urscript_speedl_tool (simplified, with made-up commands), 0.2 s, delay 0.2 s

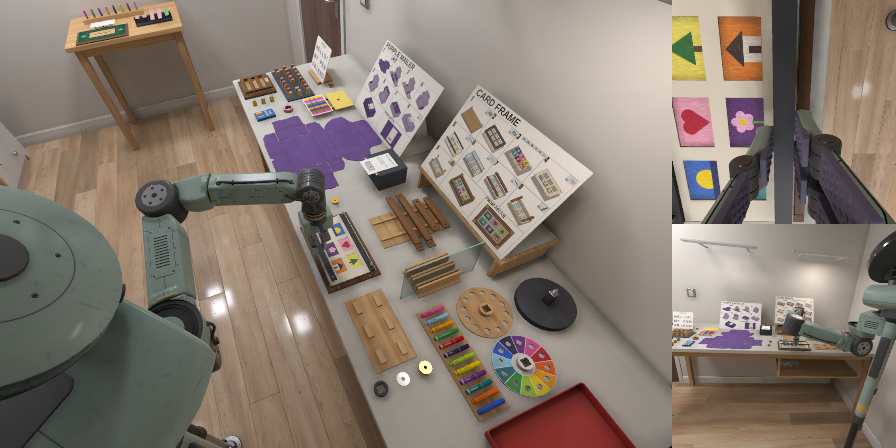R -86 860 625, 0 100 0, -93 0 -37, 15. Base. Camera 920, -3 77 63, 100 4 0

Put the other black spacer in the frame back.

speedl(in_tool([-0.001, -0.002, 0.022, -0.02, 0.02, 0.00]), a=5)
rq_move(237)
set_base([0.000, 0.000, 0.00])
